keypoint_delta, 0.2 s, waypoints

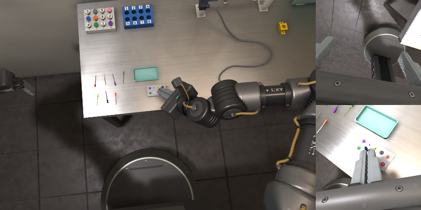R 25 868 192, -54 72 44, 63 0 78, 1. L -403 722 151, 1 100 -7, 98 0 19, 110. Camera 1744, 1 99 17, 100 -1 0

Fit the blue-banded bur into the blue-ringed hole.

R501506499495497497500496505 L500500500
